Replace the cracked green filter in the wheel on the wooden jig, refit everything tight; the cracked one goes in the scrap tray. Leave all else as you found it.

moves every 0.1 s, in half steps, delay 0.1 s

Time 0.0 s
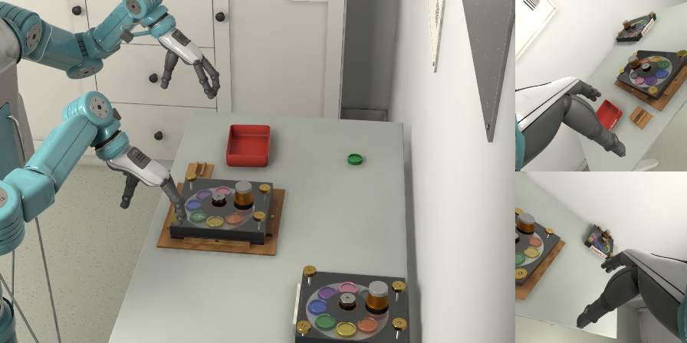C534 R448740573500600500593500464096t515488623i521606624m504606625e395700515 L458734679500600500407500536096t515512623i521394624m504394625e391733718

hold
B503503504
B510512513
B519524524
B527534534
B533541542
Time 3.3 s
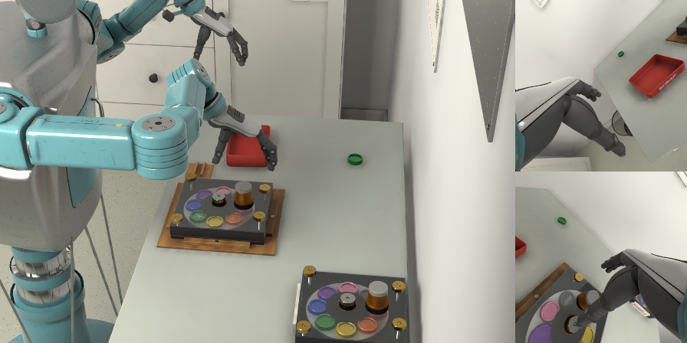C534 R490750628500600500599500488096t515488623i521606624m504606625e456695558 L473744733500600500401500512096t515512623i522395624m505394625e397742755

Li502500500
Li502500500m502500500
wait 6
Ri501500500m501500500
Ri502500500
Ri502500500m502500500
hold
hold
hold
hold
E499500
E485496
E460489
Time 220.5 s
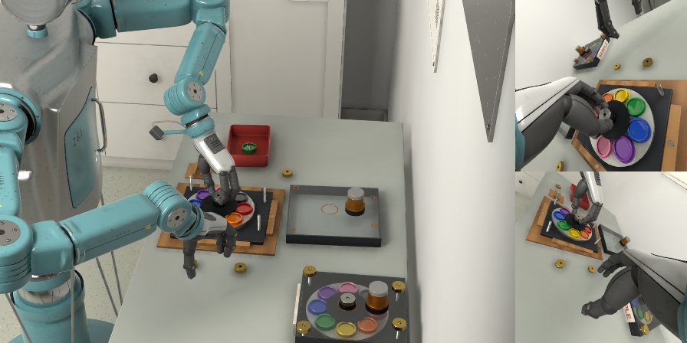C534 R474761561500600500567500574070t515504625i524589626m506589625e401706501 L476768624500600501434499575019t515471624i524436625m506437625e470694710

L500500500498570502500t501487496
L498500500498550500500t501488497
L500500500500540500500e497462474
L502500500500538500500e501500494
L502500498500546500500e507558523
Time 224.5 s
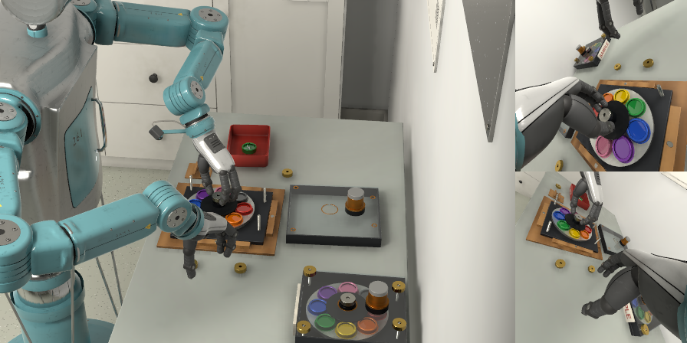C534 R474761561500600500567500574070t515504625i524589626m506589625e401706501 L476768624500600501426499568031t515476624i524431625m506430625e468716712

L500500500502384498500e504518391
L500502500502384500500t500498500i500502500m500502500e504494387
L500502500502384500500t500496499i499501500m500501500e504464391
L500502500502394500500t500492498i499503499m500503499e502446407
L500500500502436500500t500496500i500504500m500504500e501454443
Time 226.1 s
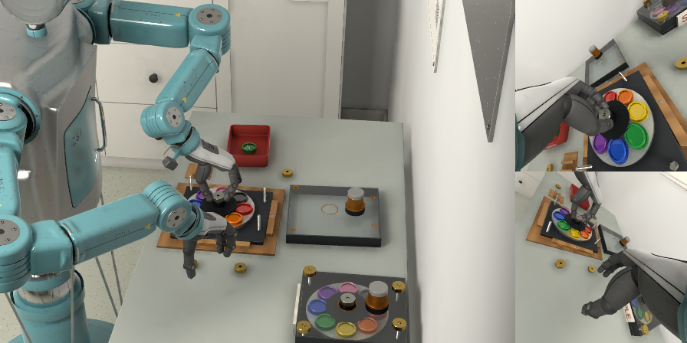C534 R474761561500600500567500574070t515504625i524589626m506589625e401706501 L476769624500600501401500487019t516470624i523437625m506436624e472702685

L500500500500616500500
L500500500498612500500e490472596
L500500500498608500500
L500500500500602502500
L500500500500594502500e491438521
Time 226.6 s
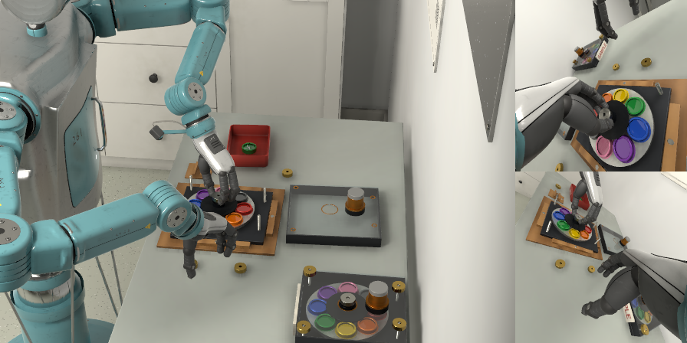C534 R474761561500600500567500574070t515504625i524589626m506589625e401705501 L476769624500600501435499576019t516470624i523436625m506436624e471694708

L500500500498578500500
L500500500498558500500
L500500500500544500500e496458472
L500500500500540500500t499489497i500504499m500506499e500494488
L502500498500544500500t498491498i500503499m500504499e506546517
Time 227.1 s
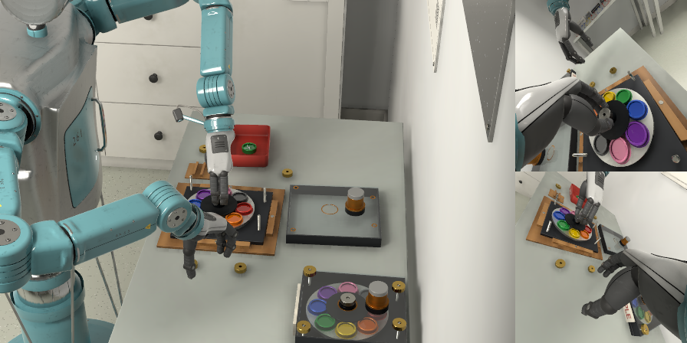C534 R474761561500600500567500574070t515504625i524589626m506589625e401706501 L476769624501600501488499599019t516470624i523436625m506436624e469680707

L500500498500552500500e508592533
L500500500500560500500t498489497m499505498e505606528
L500500502500572500500t499487496
L500500500500588500500t499487496i499504499
L500500500500600502500i499505499m500506498
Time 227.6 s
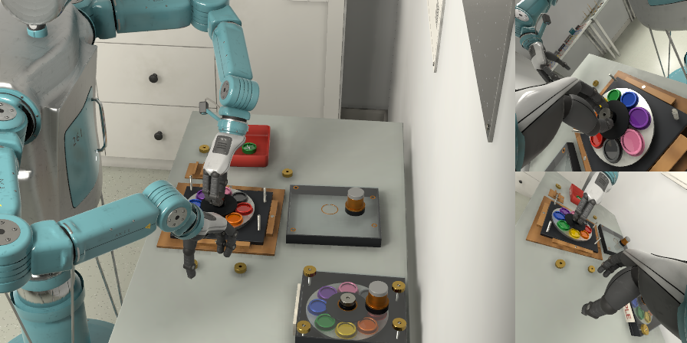C534 R474761561500600500567500574070t515504625i524589626m506589625e401706501 L476769624501600500540499592019t516470624i524436625m506436625e470699711

L500500500500610502500t499487496m500507497e509532410
L498500498500616500500i499506498
L498500498500618500500e498506385
L498500500502616500500
L498500500502616498500t499486496
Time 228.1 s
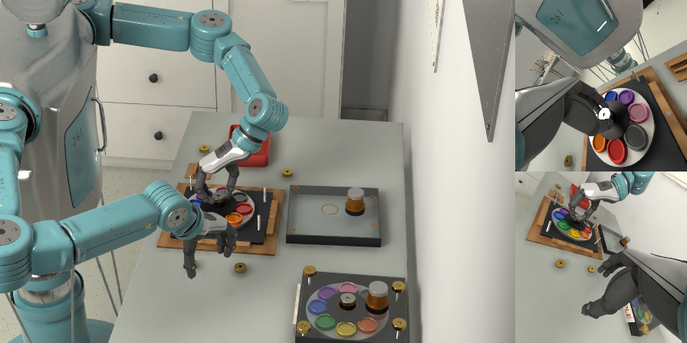C534 R474761561500600500567500574070t515504625i524589626m506589625e401706501 L476769624500600499599500516019t516470624i523436625m506436625e472707689

L498500500502618498500
L500500500502618500500
L500500500504604499500t499491498i500503500m500504499
L498500500502560498500t500498500i500501500m500501500
L498500500502508498500t500501500i500499500m500499500
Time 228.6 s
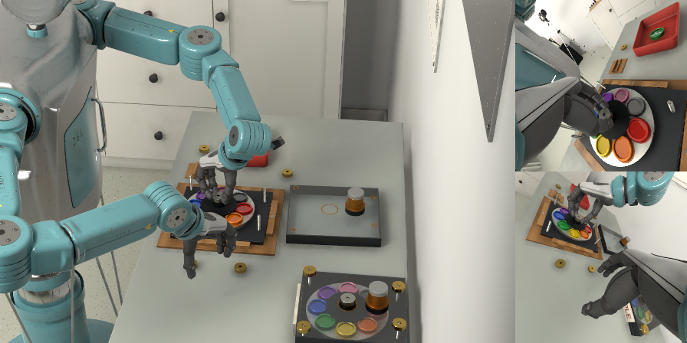C534 R474761561500600500567500574070t515504625i524589626m506589625e401706501 L476769624499600499570500429020t516471624i524436625m506436625e467706667

L500498502502448498500t500501500m500498500
L500498500502408500500t499501500i500498500m500498500
L500498502500388500500t500502500i500498500m500497500
L500500502500386500500i500498500
L500500502500384500500t500502499i500499500e515512605
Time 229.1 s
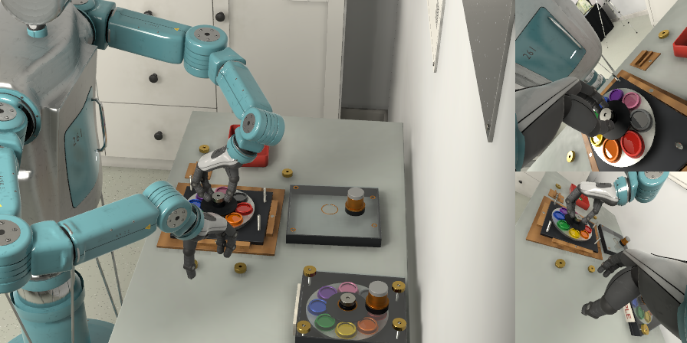C534 R474762561500600500567500574070t515504625i524589626m506589625e401706501 L476768624500600499599499483026t515474625i524433625m506433625e469709675

L500500502500384500500m500499500
L500500502500384500500t500501500i500499500m500499500e502500615
L500500502498386500500i500498500
L500500500498388500500m501499500
L500500500500394498500t500501500e488472580
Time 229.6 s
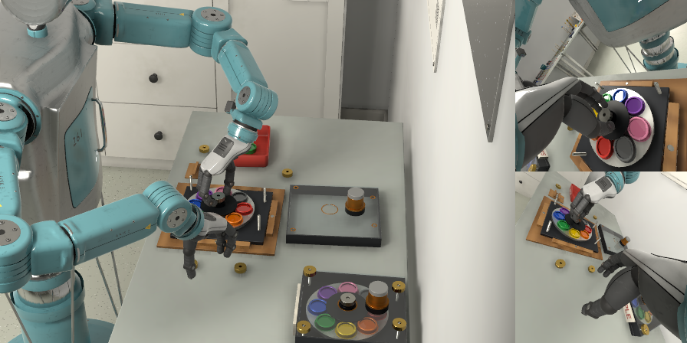C534 R474762561500600500567500574070t515504625i524589626m506589625e401706501 L476769624501600501564499577029t515476624i524431625m506431625e471711703

L500500500500406498500
L500498500498418500500
L498500500498424502500
L498500500498424500500e496496515
L498500500500422500500
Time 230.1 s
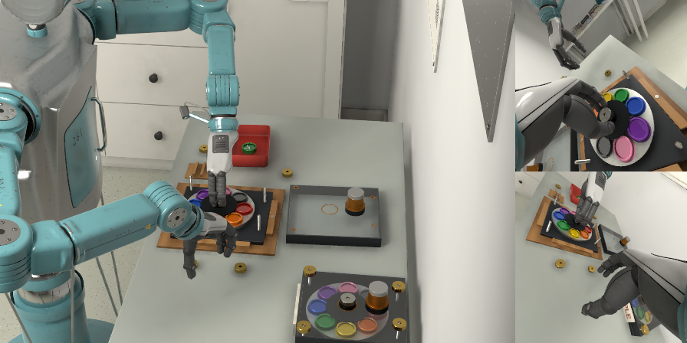C534 R474761561500600500567500574070t515504625i524589626m506589625e401706501 L476769624500600501491499600031t515477624i524431625m507431625e468703717

L500498498498416500500i500499500
L502498498498410500500
L502498498498404498500
L502500498500398498500
L502500498500392500500e509534412
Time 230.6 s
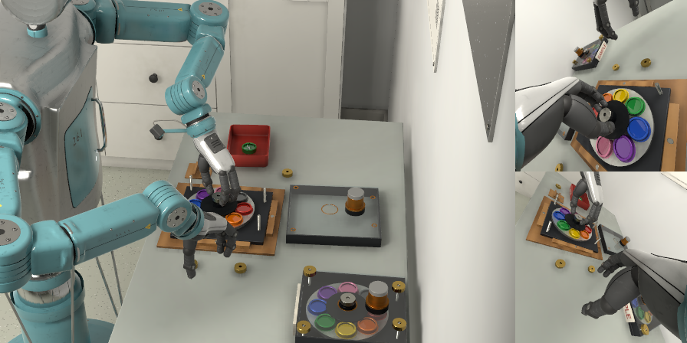C534 R474761561500600500567500574070t515504625i524589626m506589625e401706501 L476768624500600500423500564031t515476624i524430625m507431625e468711714

L502500500500386500500
L500500500502384500500e502518391
L498502500502384500500m500499500e504486387
L500502500502384500500t500496500i500501500m500501500e503458393
L500502500502406500500t500499500e498456418
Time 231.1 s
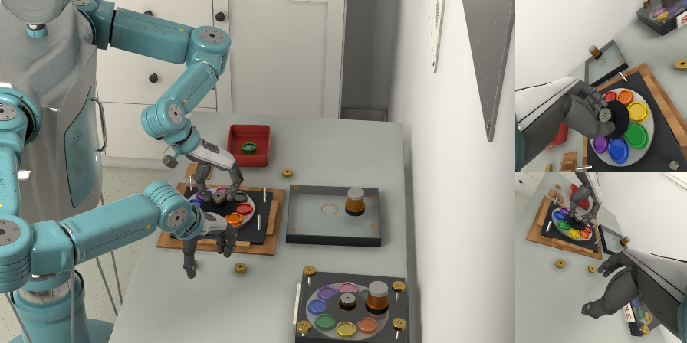C534 R474762561500600500567500574070t515504625i524589626m506589625e401706501 L476769624499600499403499478031t515476624i524430625m507430625e470717689

L500500500502450500500t500496500i500504500m500504500e498466456
Lt500496500m500504500
Li500504500m500504500
Lt499500500i500499500m499500500
Lt500495499i499501500m500501500
Lt500493498i499502499m500502499
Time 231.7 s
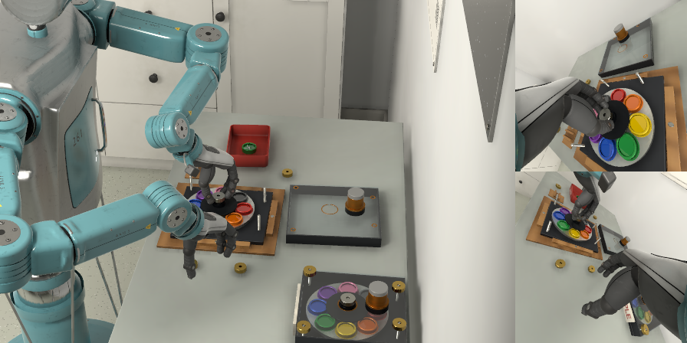C534 R474761561500600500567500574070t515504625i524589626m506589625e401706501 L476769624499600500421500439024t515473624i524434625m506435625e470710678

L500500500500506500500t500495498i500502499m500502499e502490502
L502500500500542500500t500493498i500503499m500503499e508456519
L502500500500582500500t500492499m500504499
L500498502500606500500t500490498i500503500
L500500502500614500500t501488498i500503500m500505499
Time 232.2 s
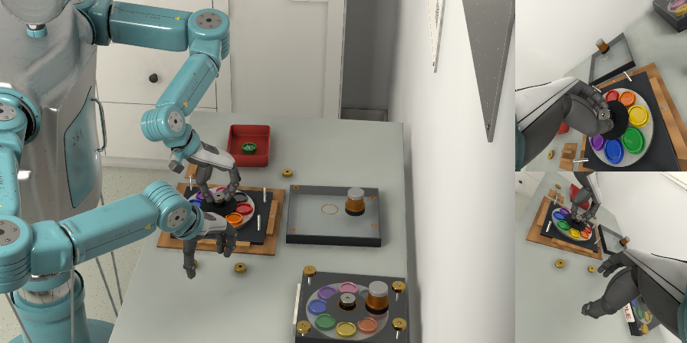C534 R474761561500600500567500574070t515504625i524589626m506589625e401706501 L476769624500600500404500473020t516471624i523436624m506436625e471703682

L502500502500616500500t500487496i499504499m500506498
L502500502500616500500t500486496i499505499e495466601
L502500502500610500500
L502500502500604500500e488462566
L502502502500598502500
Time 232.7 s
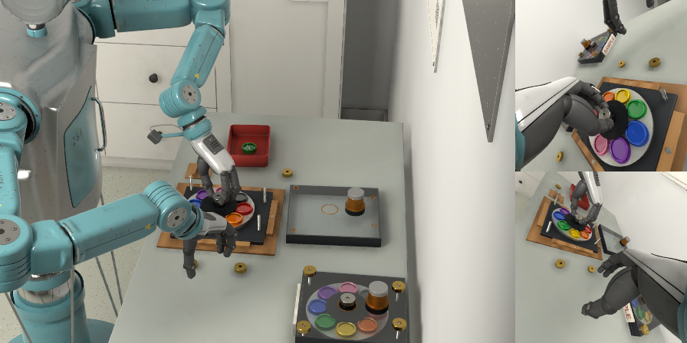C534 R474761561500600500567500574070t515504625i524589626m506589625e401706501 L476769624500600501426499567019t516470624i523436625m507436625e471695706

L500502502498592502500e490438513
L502500500498572500500
L502500500498550500500
L502500500500540500500e496460468
L504500499500536500500e500494488
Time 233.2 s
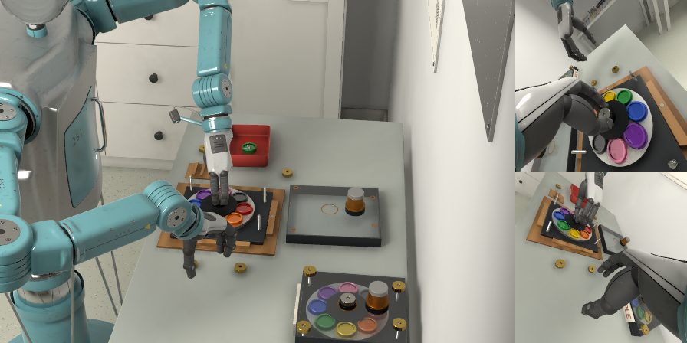C534 R474761561500600500567500574070t515504625i524589626m506589625e401706501 L476769624500600501482499598019t516470624i523436625m507436625e469681708

L504500498500538500500
L502500498500550500500e509592539
L502500498500560500500e507614535
L502500500498570500500
L502500500500584500500t499487496i499504499
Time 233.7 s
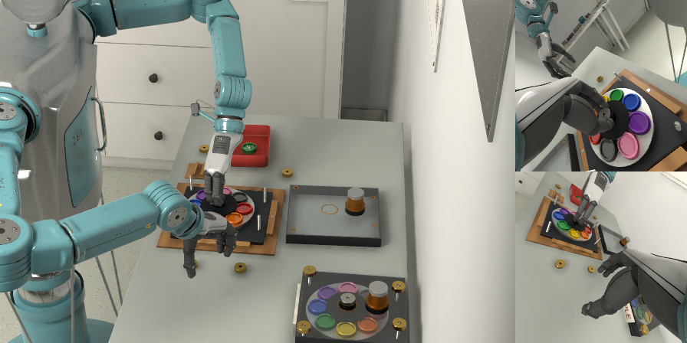C534 R474761561500600500567500574070t515504625i524589626m506589625e401706501 L476769624501600501525499597019t517470624i524436625m507436625e470693711

L502500500500600500500
L500500498500610500500e509536414
L500500498500614500500t498488497
L500500498502616500500e500508385
L500500498502618500500
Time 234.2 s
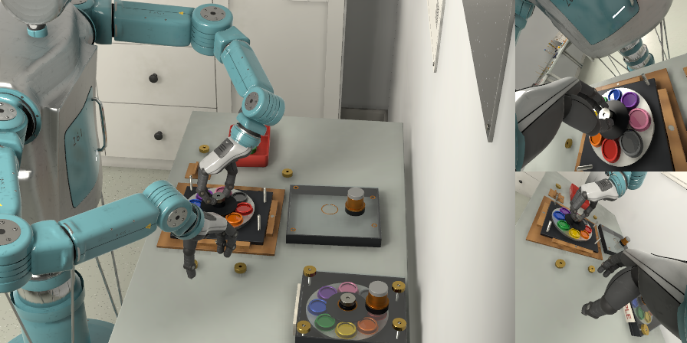C534 R474761561500600500567500574070t515504625i524589626m506589625e401706501 L476769624501600499592500539019t517470624i523436625m507436625e472706696

L498500498502618500500
L498500500502616500500
L498500500502616500500
L498500498502606500500t499492498i500502499m500503499e481508442
L498500500504566499500t500498500i500501500m500501500
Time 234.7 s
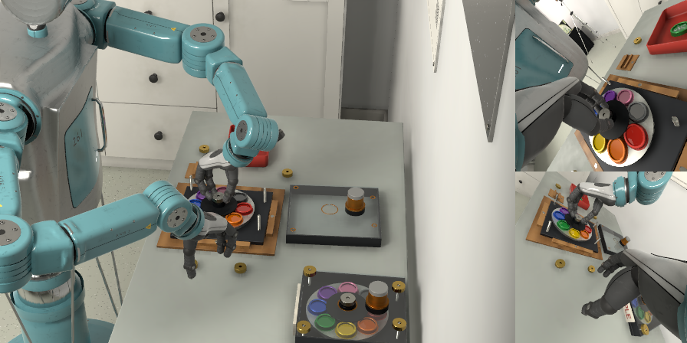C534 R474761561500600500567500574070t515504625i524589626m506589625e401706501 L476769624500600498580499440020t516471624i523436625m507436625e468706670

L498500500502514500500t500501500i500499500m500499500
L498500500502454498500t500501500i500499500m500498500
L498500500502410498500t500501500i500498500m500498500
L500498502500390500500t500502500i500497500m500497500
L502498502500386500500t500503500i500496500m500497500e517516589
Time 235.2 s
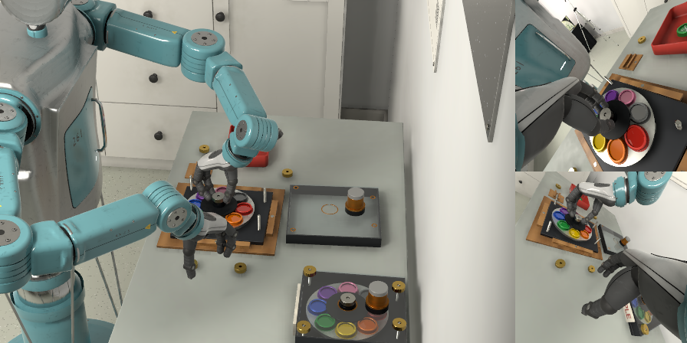C534 R474761561500600500567500574070t515504625i524589626m506589625e401706501 L476769624501600500592499461025t517473625i524434625m507434625e468710671

L500500502500384500500i500498500
L500500502500384500500t499502500e510508612
L500500502498384500500m500499500
L500500502498386500500i500499500e494498612
L500500502498388500500
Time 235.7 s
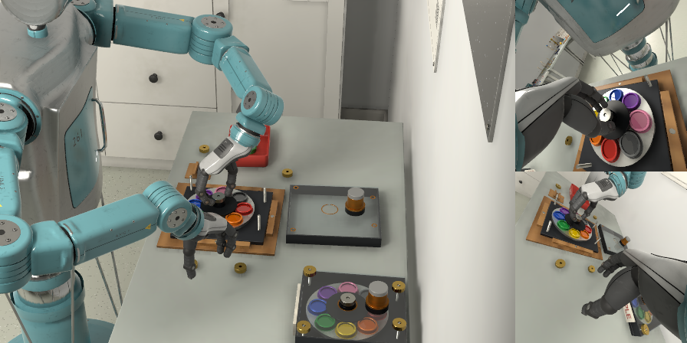C534 R474762561500600500567500574070t515504625i524589626m506589625e401706501 L476769624501600500580499560030t516476625i524431625m507431625e471713697

L500500500500392500500
L500500500498402500500e490470564
L498500500498414500500t499500500
L498500500498418500500e492494531
L498500500500416500500
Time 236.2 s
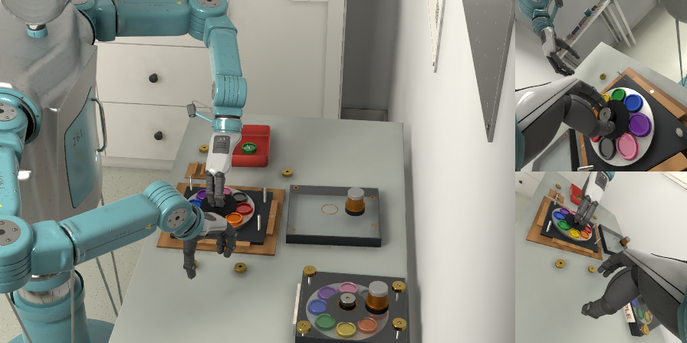C534 R474762561500600500567500574070t515504625i524589626m506589625e401706501 L476769624501600501511499599031t516476625i524430625m507430625e468707716

L500500500500414500500e493532505
L502498498498412500500
L502500498498406500500
L502500498498400498500
L502498498500396498500e511534426
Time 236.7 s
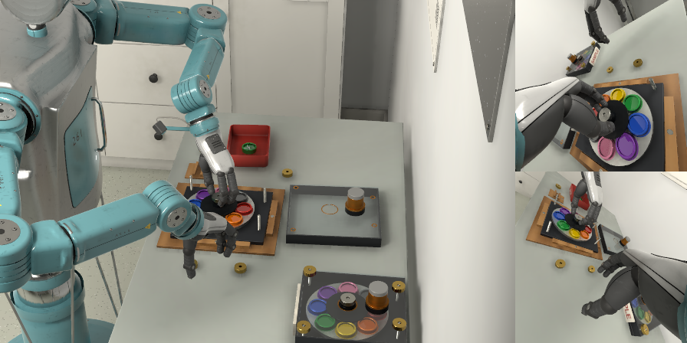C534 R474761561500600500567500574070t515504625i524589626m506589625e401706501 L476769624500600501431499573031t515476625i524430625m507430625e467715716

L502498498500390500500e512520406
L502500500500386500500
L500502500502384500500t500498500m500501500e504506389
L498504500502384500500t500497499e506472388
L500502500504386499500t501492498i500503499m499503499e507436394
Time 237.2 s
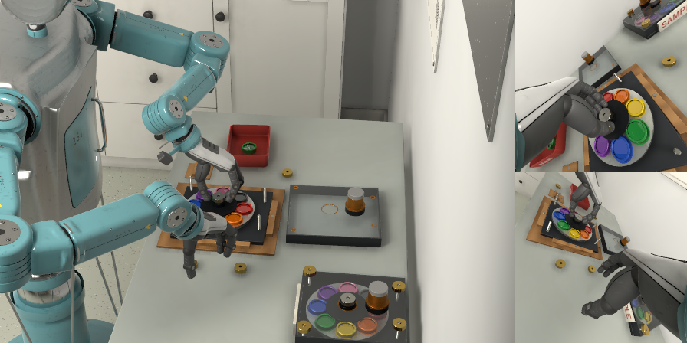C534 R474762561500600500567500574070t515504625i524589626m506589625e401706501 L476769624499600499402499482030t515475625i524430625m507431625e469722693

L500500500502418500500t500496500i500503500m500503500e503438425
Lt500497500i500503500m500504500e502458466
L502500502500492500500t500503501i500503501m500504501
L502500502i500504500
Lt501495499i500501500m500501499
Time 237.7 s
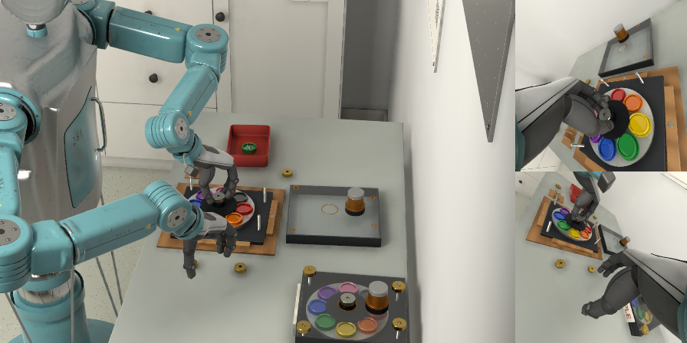C534 R474761561500600500567500574070t515504625i524589626m506589625e401706501 L476769624500600500421500439023t515473625i524434625m506436626e470710678

Lt501491498i500500499m500501498
hold
L500500500500514500500t501492498i500502499m500503499e504480503
L502500500500554500500t501491498i499504499m500504499e511450527
L502498500500592500500t501490498m500505499
L502498500500612500500t501488497i499505499
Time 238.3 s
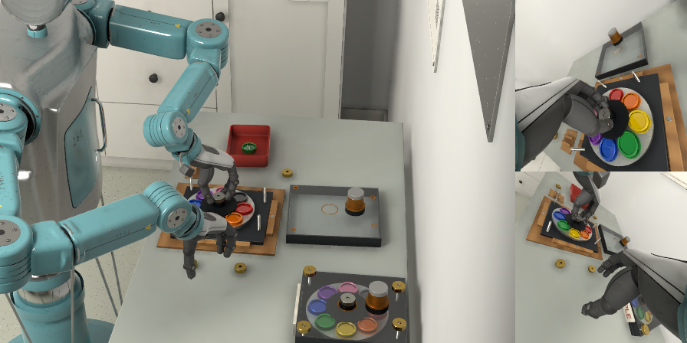C534 R474762561500600500567500574070t515504625i524589626m506589625e401706501 L476769624499600500412500452020t515471624i524435625m506436624e471706680

L502498500500616500500t501486496m500505498
L502498500500616500500t501485496i500506499m500506498
L500500500500614500500e492472598
L500500500498608500500
L500500500498604500500e487458560
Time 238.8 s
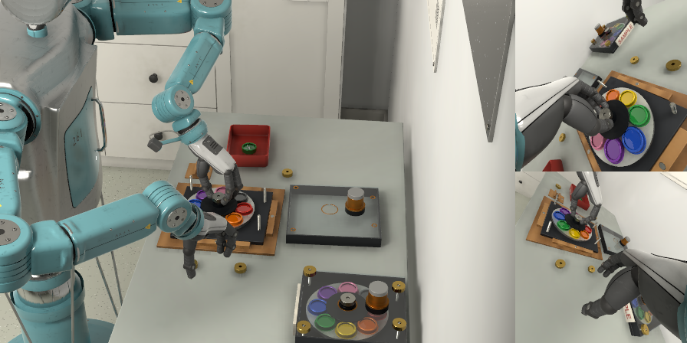C534 R474761561500600500567500574070t515504625i524589626m506589625e401706501 L476769624500600501413499549019t515470624i524436625m507437625e472697703

L500500500500598502500t500487496i499505498m499505498
L498500498500586502500t500488497
L498500498498564500500
L500500500498548500500t500487496
L500500500500540500500t501486496i499506499e497466476
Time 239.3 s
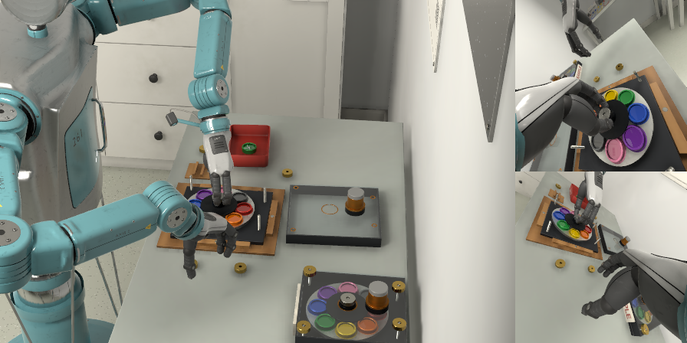C534 R474761561500600500567500574070t515504625i524589626m506589625e401706501 L476769624500600501474499596019t515470624i524436625m506437625e469684709

L502500498500538500500m500506498e502514504
L500500498500546500500e508572531
L500500498500558500500e507604537
L500500500500566500500t499487496m500504498
L498500500500580500500t499488497m500504499
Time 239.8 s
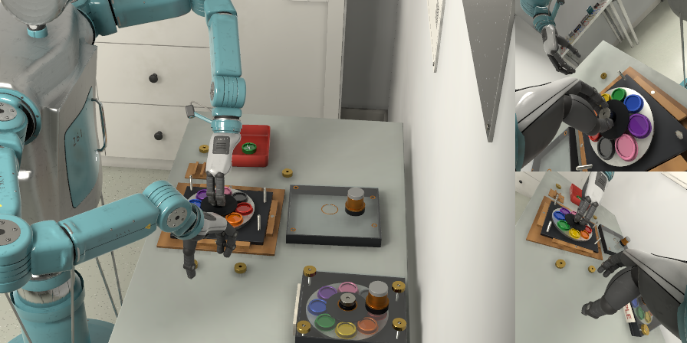C534 R474762561500600500567500574070t515504625i524589626m506589625e401706501 L476769624501600501514499599019t516470624i524436625m506437625e470692711

L498500500500594500500t499489497i499505498
L500500500500606502500
L500500500500614502500t500490497e508528400
L498500500500616500500
L498500500500616500500t500488497i499506499e494502386
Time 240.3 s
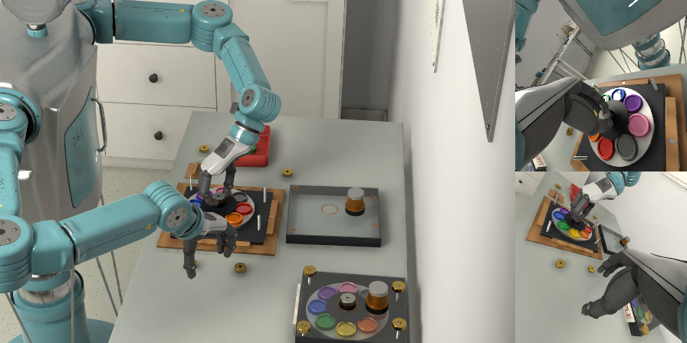C534 R474762561500600500567500574070t515504625i524589626m506589625e401706501 L476769624500600500584500555019t515470624i524435625m506437625e472706697

L498500500502616498500t500487496
L498500500502616498500t500486496
L498500500502616498500t500487496
L500500500502616500500t500489497i500504499m500503499e478506436
L500500500502584498500t500495499i500502500m500501500
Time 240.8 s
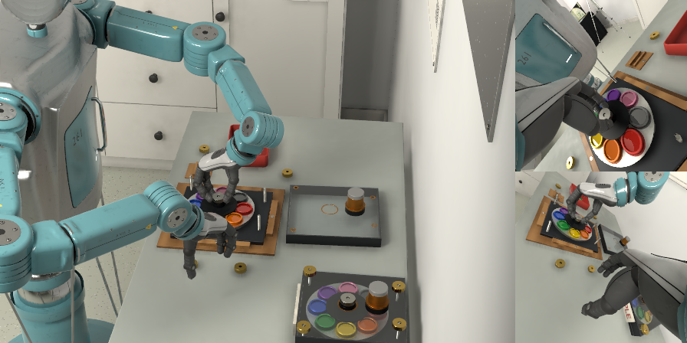C534 R474762561500600500567500574070t515504625i524589626m506589625e401706501 L476769624500600499594500465019t515471624i523436625m506437625e468707671

Lt500501500i500499500m500499500
L500500502500476498500m500499500
L500498502500424498500t500501500i500498500m500498500
L502498502500394500500t500501500i500497500m500497500
L500500502500386500500t500503500i500496500m500496500
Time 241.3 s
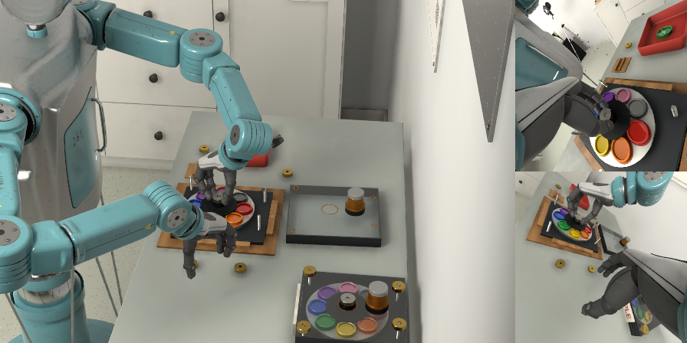C534 R474761561500600500567500574070t515504625i524589626m506589625e401706501 L476769624500600499584500445023t514473625i523435625m506436625e468709670

L500500502500384500500i500498500e517516599
L500500500500384500500t500502500m500497500
L500500500500384500500t501501500i500499500e504508614
L500500500498384500500
L502500502498384498500e490494610
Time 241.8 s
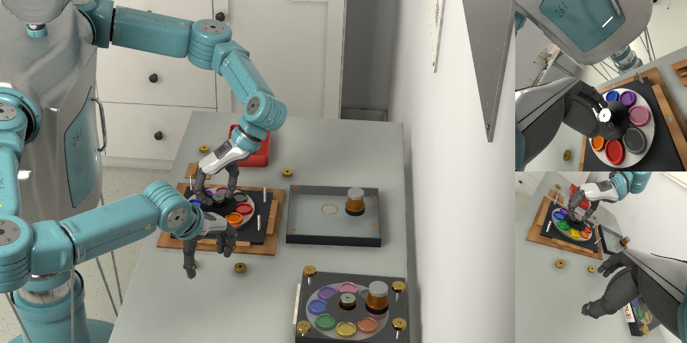C534 R474762561500600500567500574070t515504625i524589626m506589625e401706501 L476769624501600501590499543030t514476624i524431625m506431625e471713694

L500500500498388498500m501499500
L500500500498398500500
L500500500498410500500e492468551
L498498500498416500500e492480535
L496498501498418500500e491508525
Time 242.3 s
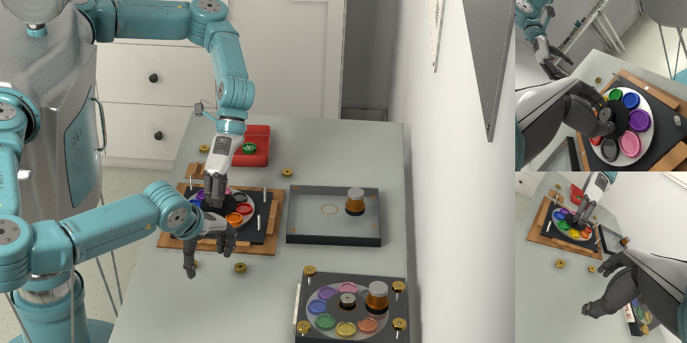C534 R474762561500600500567500574070t515504625i524589626m506589625e401706501 L476769624501600501517499599031t515476624i524430625m507430625e468709716

L498500498498414500500
L502500498500412500500
L504498498498408500500
L502498500498404500500
L500498500500398498500
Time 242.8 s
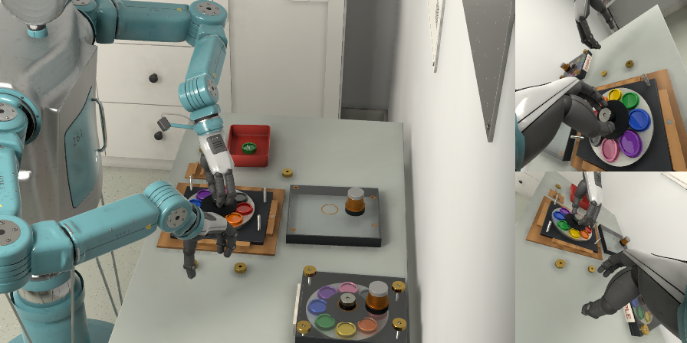C534 R474761561500600500567500574070t515504625i524589626m506589625e401706501 L476769624500600501451499587031t515476624i524430625m507430625e467714717

L500500498500392500500e511528412
L500502498500388500500
L502500500502386500500e504514391
L500502500502384500500t500499500e504488389
L500502500502384500500t500494499i500502500m500503500e506446390
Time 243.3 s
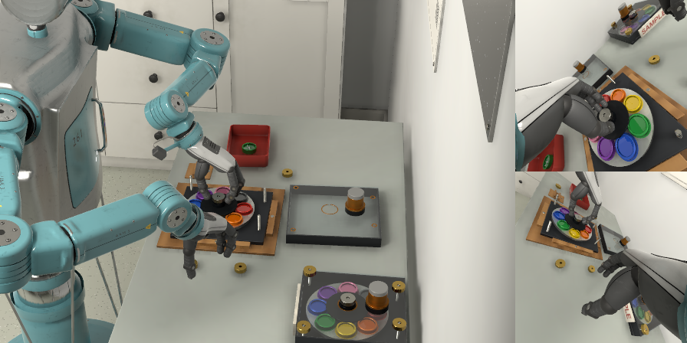C534 R474761561500600500567500574070t515504625i524589626m506589625e401706501 L476769624499600499400499501031t515476624i524430625m507430625e468722696

L500502500504402499500t500496500i500503500m500504500e505430411
L500498500502444498500t500495500i500504500m500505500e504446449
L500500500i500504500m500504500
Lt500498499i500501499m500501499
L500500500500502502500t501493498i500502499m499503499
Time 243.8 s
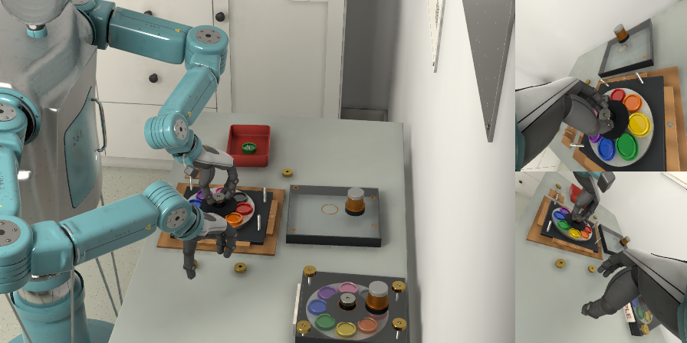C534 R474762561500600500567500574070t515504625i524589626m506589625e401706501 L476769624500600500421500439022t515472625i524434625m507434625e470711678

L500500500t501487496i499504499m499504498
hold
Lt501486496i499507499m500506498
Lt502477492i499511497m500510496e502488498
L502500502500504500500t503470488i498515495m500513495
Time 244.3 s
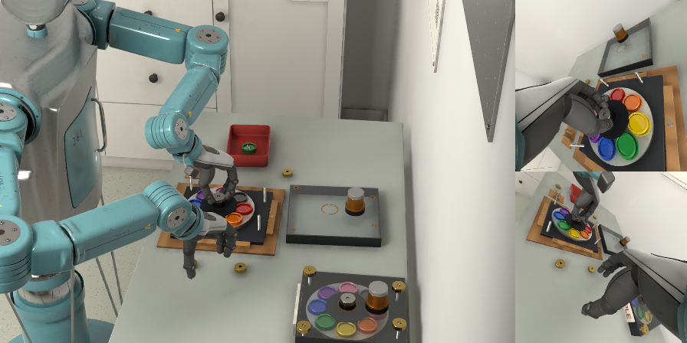C534 R474761561500600500567500574070t515504625i524589626m506589625e401706501 L476769624499600500420499440019t515470624i523435625m506436624e470711678

L502500500500526500500e505468509
L502500500500552500500t504469487i498515495m499513495
L502500502500566500500e511460541
L502500502500572500500
L502500502500572500500t503470487e508480560
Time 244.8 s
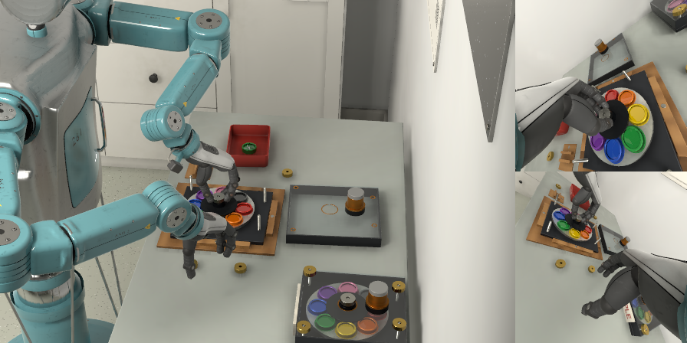C534 R474762561500600500567500574070t515504625i524589626m506589625e401706501 L476769624500600500404500472017t516469624i524437625m505438624e471704683

L502500500500572500500t502471488i497513495
L502500500500572500500t502472489i497513496m501511496
L502500500500572500500
L502500500500572500500t501473490i498512496m501510496
L502500500500574500500t501475490e493476559
